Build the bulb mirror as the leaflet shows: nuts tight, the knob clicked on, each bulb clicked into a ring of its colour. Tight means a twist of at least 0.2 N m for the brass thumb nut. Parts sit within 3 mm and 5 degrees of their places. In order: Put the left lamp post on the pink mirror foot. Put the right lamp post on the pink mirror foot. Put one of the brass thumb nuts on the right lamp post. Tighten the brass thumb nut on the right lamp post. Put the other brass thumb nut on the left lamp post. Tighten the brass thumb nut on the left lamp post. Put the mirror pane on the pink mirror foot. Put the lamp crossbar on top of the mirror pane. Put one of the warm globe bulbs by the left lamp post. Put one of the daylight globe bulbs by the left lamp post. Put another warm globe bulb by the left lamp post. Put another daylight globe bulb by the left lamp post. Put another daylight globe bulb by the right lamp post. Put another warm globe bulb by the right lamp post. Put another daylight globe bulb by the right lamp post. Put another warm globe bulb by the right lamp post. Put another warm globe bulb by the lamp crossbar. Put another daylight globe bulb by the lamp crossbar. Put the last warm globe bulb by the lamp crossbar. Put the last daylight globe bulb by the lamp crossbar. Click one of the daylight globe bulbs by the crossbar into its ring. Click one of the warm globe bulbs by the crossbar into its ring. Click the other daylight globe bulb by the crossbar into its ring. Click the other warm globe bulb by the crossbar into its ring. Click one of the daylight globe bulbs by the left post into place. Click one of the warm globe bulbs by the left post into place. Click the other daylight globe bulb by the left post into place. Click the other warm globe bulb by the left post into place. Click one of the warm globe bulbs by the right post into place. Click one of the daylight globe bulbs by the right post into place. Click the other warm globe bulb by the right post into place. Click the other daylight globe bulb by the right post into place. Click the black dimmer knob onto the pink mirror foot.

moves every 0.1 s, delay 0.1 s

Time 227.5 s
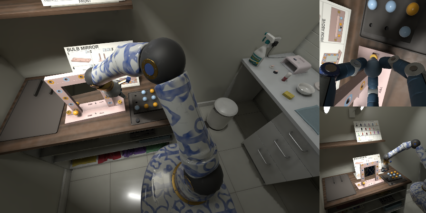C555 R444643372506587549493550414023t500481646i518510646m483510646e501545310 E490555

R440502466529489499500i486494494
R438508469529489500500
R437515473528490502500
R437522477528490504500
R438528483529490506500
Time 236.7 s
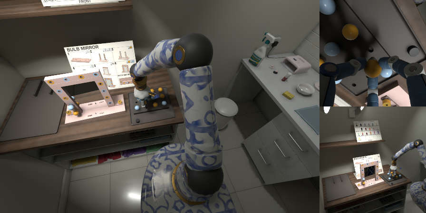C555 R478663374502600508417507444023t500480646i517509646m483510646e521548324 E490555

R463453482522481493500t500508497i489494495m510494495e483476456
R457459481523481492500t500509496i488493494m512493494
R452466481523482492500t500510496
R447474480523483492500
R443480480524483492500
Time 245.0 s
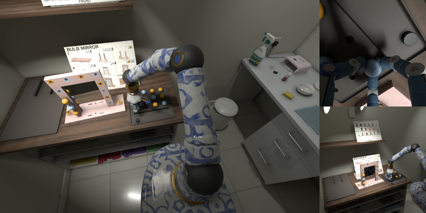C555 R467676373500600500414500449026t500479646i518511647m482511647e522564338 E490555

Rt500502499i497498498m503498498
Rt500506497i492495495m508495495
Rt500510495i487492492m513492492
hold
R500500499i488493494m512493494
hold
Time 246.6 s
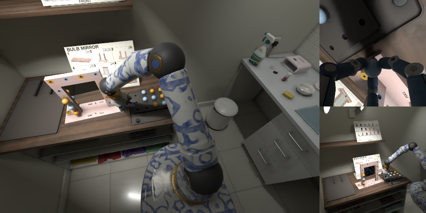C555 R446667370502595532420521443023t500480646i517509645m483510645e506556327 E490555

R441488483530492497500e445508464
R444483481530492496500
R445480479530491496500
R446476478530491496500
R448473479530490495500
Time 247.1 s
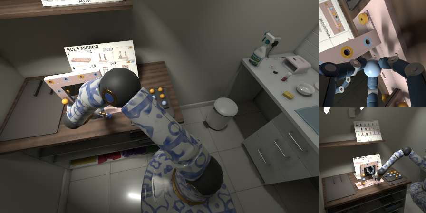C555 R416658362499565576432555452023t500480646i517509645m483510645e479561308 E490555

R450470481530489495500
R452467482529488495500
R456465485528487495500
R460465489527487495500
R466470495523488496500
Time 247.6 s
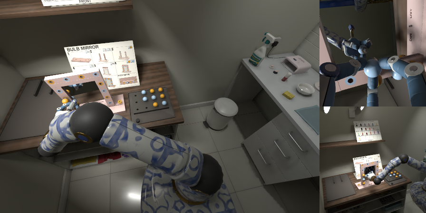C555 R390640354484521596446580474023t500480646i517509645m483510645e462572291 E490555

R474476501518490497500
R485485505511494498500
R492493505506497499500
R497498504
hold
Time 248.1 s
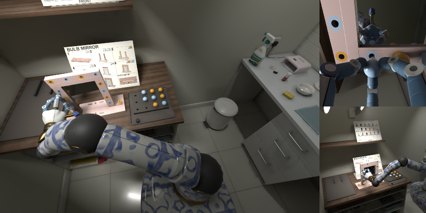C555 R380630354473500596452587486023t500480646i517509645m483510645e458577286 E490555

hold
Rt500510495i488494495m511493495
R500499501
R499499504502500501500
R498499507503501501500
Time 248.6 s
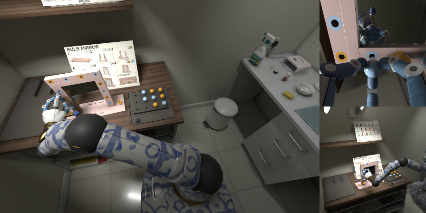C555 R380630355473500596452587487023t500481645i517510646m483510646e458577286 E490555

R498500508
R498499508
R499499508
R499500506
R499500503501500501500
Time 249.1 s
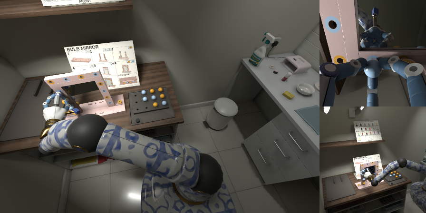C555 R379630359474497597451587489023t500481645i517510646m483510646e458580288 E490555

hold
R500500501500500500500
hold
Rt500507497i491495496m509494496
Rt500502499i497498499m503498499
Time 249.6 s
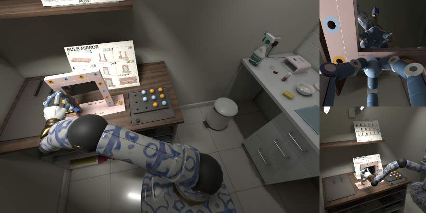C555 R379630359474497597451587490023t500481645i517510646m483510646e457580288 E490555

Rt500499500i501500500m499500500
Rt500499500i501501500m499501500
Rt500499500i502501500m498501500
Rt500498500i502501500m498501500
Rt500496500i503502500m497502500
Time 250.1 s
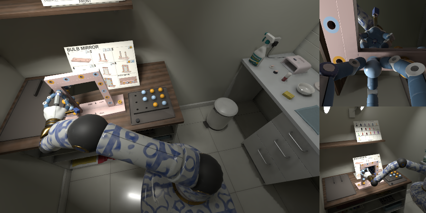C555 R379630360474497597451587490027t500479646i519511646m481511646e457580288 E490555

Rt500497500
Rt500497500i503502500
Rm498501500
R500499499t500498500
R502499494i501500500
R504500489t500499501
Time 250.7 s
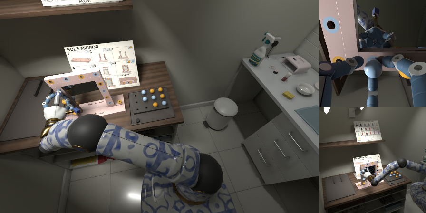C555 R379630359474497597451587490036t500474646i522513646m478513646e457580288 E490555

R511505486497502498500e503492499
R521511485493505495500
R533518490487508492500
R542524497482511489500
R547525505478512487500
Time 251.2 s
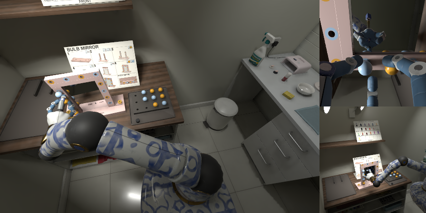C555 R387635353480508598456588484037t500473647i523513646m477513646e460574287 E490555

R549525511474512487500
R550520516472512488500
R549514521471510490500
R550510527470508493500
R552508531470506495500e545478539
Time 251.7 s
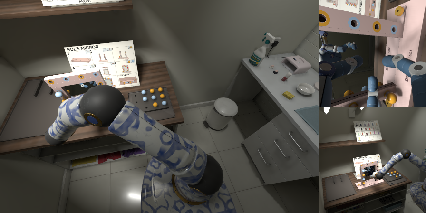C555 R413648359505552585468582452037t500473647i523513646m477513646e472562299 E490555

R554510534471503498500
R556513535472501501500
R558516533473500502500
R558519531475499503500
R558520529476499504500
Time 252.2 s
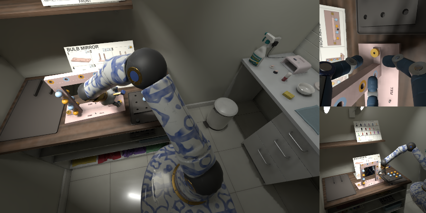C555 R442655374510587548468549419037t500473647i523513646m477513646e497553318 E490555

R558519527477499504500
R555515525478499504500
R551512523480499504500
R540508518485500504500
R527505512490500503500
